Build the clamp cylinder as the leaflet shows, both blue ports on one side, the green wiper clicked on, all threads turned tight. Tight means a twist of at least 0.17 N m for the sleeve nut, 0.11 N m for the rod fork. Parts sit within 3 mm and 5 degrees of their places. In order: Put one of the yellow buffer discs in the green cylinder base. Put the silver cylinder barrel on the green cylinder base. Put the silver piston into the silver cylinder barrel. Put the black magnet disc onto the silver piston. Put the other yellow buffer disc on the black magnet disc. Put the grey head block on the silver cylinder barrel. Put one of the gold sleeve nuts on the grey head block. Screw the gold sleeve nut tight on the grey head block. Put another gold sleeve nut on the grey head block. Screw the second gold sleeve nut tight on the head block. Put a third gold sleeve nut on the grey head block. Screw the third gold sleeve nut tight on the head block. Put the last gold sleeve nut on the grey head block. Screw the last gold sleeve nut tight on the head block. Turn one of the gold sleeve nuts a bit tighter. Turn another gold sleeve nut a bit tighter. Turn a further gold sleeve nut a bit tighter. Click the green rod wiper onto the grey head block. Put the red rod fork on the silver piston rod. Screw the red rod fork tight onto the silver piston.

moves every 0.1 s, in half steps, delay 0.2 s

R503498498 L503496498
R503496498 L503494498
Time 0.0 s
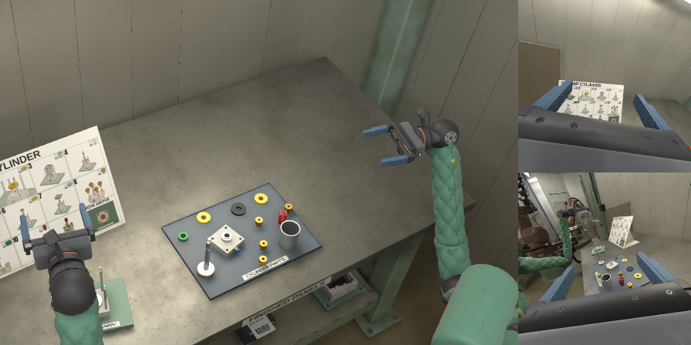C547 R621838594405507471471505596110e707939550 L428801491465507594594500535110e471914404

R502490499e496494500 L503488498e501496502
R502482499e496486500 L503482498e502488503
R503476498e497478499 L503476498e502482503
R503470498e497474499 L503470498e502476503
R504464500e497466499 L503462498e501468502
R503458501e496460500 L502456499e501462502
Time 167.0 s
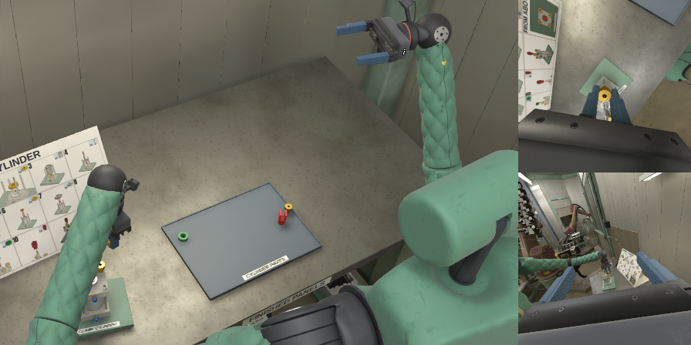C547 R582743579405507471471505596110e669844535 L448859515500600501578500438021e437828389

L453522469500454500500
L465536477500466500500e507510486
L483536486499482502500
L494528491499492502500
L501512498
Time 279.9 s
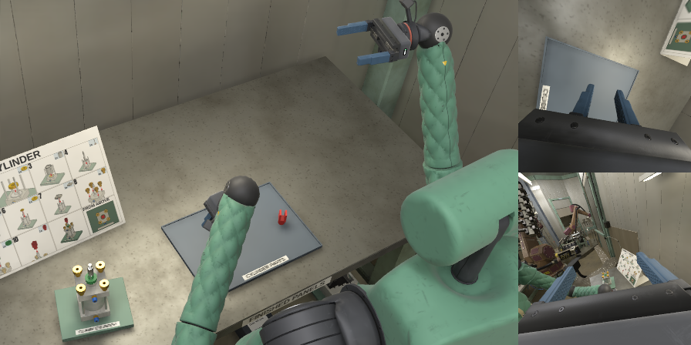C547 R582743579405507471471506596110e669844535 L519883550474596514434472570038e508877428

L600516566503456478500
L600516566500454478500
L600516566498454482500
L597516563497454483500
L597514563495454485500e581464574
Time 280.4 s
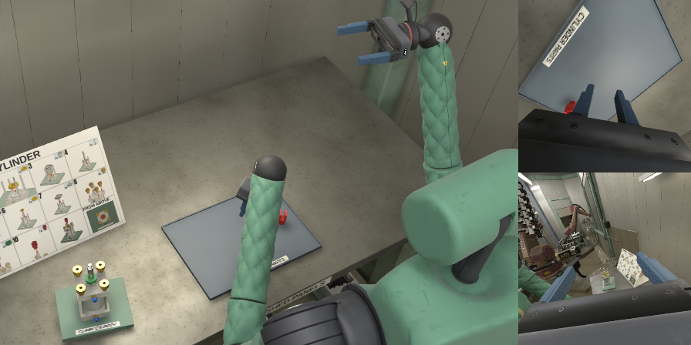C547 R583743579405507471471506596110e668844535 L546888569489599506407488536038e541877447

L584512555496460488500e544464567
L568512547498468489500e518466557
L542516527498480492500e499476538
L518516512501490496500e490486522
L504510501e491492513
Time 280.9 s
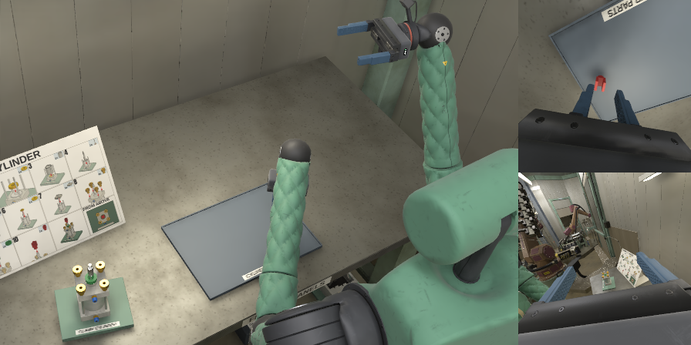C547 R582743579405507471471506596110e668844535 L567893583499600500400499503038e553870461

Le495494511
hold
L499498497500500500500
L498498499
L497506498
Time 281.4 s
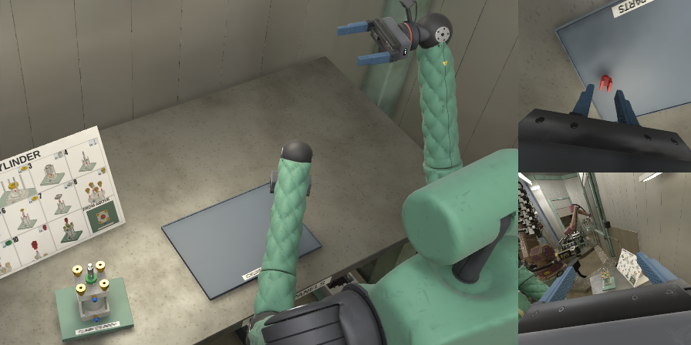C547 R583743579405507471471506596110e668844535 L568894583500600500400500502038e552870461

L497518498
L498530496
L498536496
L498532496
L499524497
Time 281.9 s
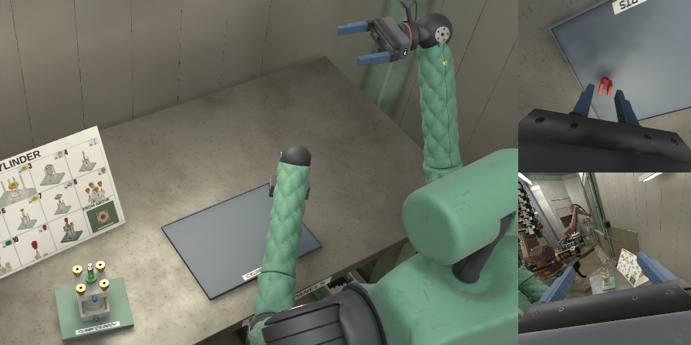C547 R582743579405507471471506596110e668844535 L568901583500600500400500502038e552870460

L499512497
hold
hold
L499496497500500500462
hold
hold
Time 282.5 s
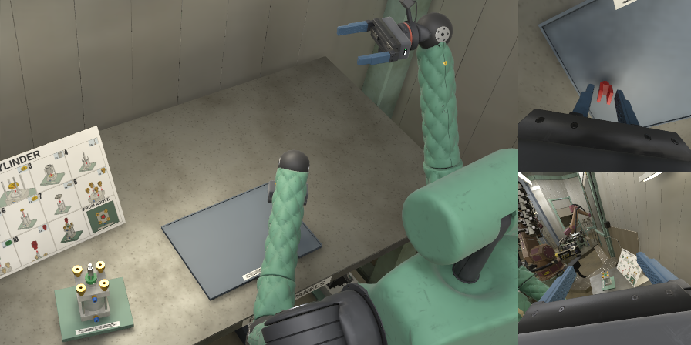C547 R582743579405507471471506596110e668844535 L568904583500600500400500502038e552871459

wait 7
L497498498
hold
hold
hold
L497486498
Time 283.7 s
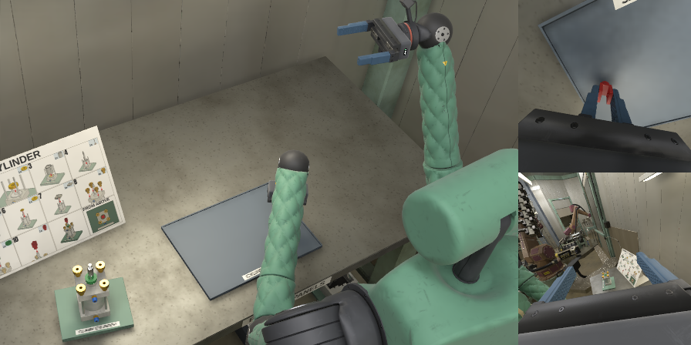C547 R583743579405507471471506596110e668844535 L568904583500600500400500502022e552871459

L492470495
L479450484
L461440472
L437438457
L419446445
L406456439
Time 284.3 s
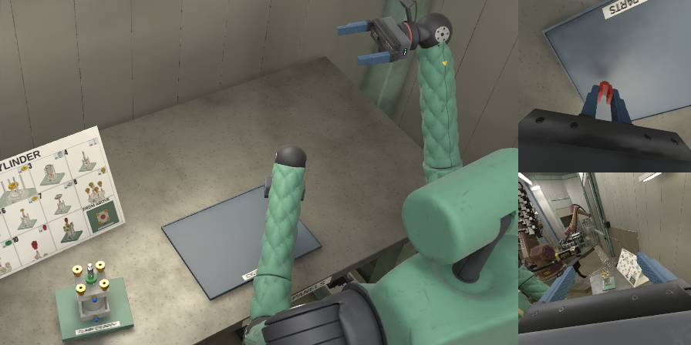C547 R582743579405507471471506596110e668844535 L562894579500600500400500502022e547872456

L408462440e430508471
L423470450e393496478
L436476458500502500500e369484484
L445480464e382478487
L440476461e391476484
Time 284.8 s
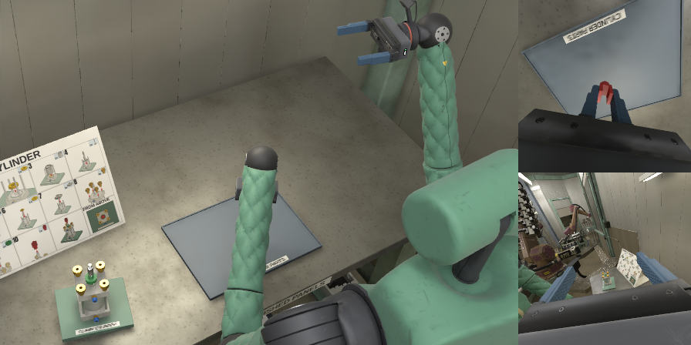C547 R582743579405507471471505596110e668844535 L538884564499600500400499502022e523874447

L425468451e382472473
L410464441e377466462
L403464436e385464456
L401462435e395464453
L403462437e406466450
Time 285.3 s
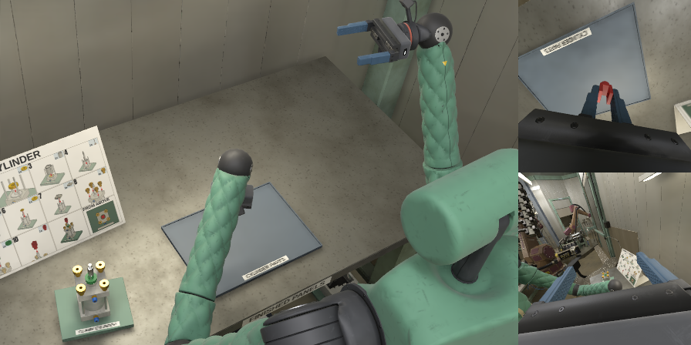C547 R582743579405507471471506596110e669844535 L520877552500600500400500503022e492867435

L405464438e416466450
L405464438e424466448
L406462436498502499500e431466445
L406462436e438466445
L403462437
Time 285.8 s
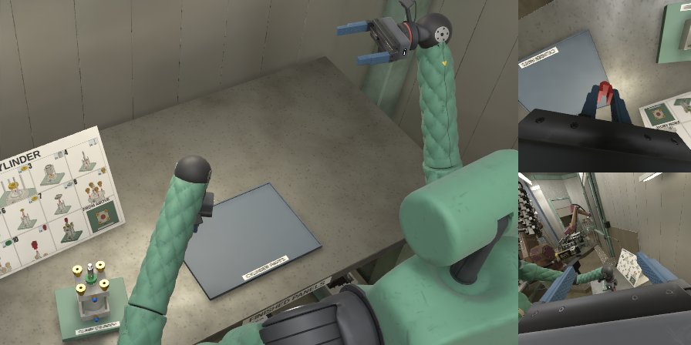C547 R582743579405507471471506596110e669844535 L495868536500600500400500503022e469859418

L403464437
L406462436
L407462437
L407462437
L409462438
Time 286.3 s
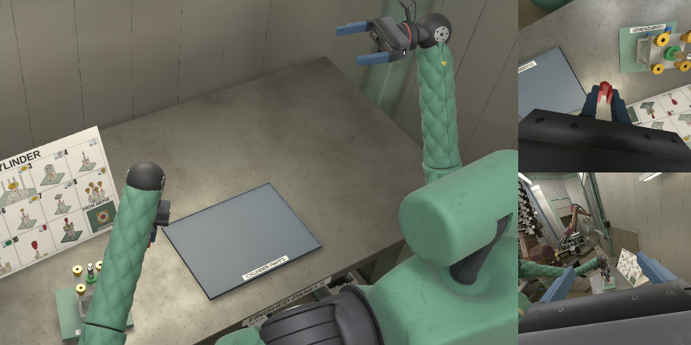C547 R582743579405507471471505596110e669844535 L469859519501600500400501504022e455849400

L412464440
L422468447499502502500e442430443
L439478458e436414448
L463492473e455436466
L485504486e481472485
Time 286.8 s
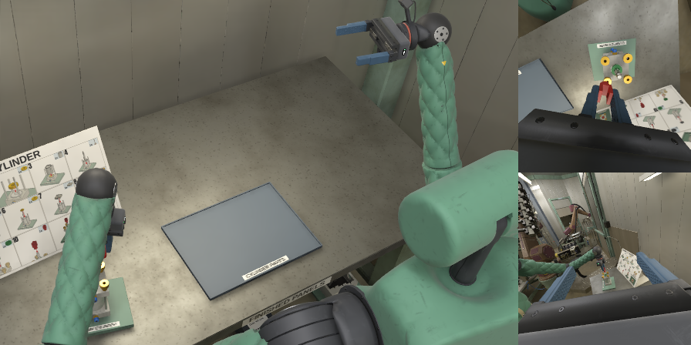C547 R582743579405507471471505596110e669844535 L444850503500600500400500505022e440832382

L496504495e494492501
hold
hold
L502496497
hold
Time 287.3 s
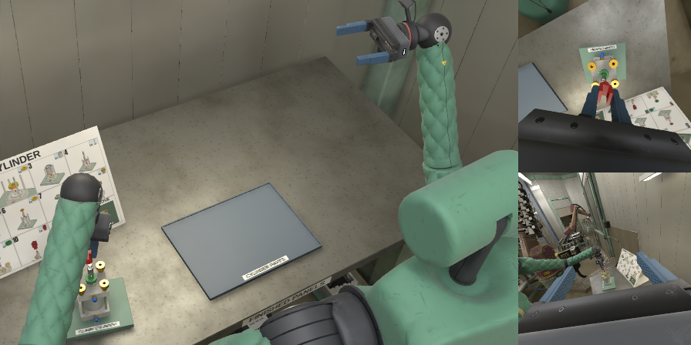C547 R582743579405507471471506596110e669844535 L441851501500600499400500505022e438828379

hold
L506496499
hold
hold
L504496498
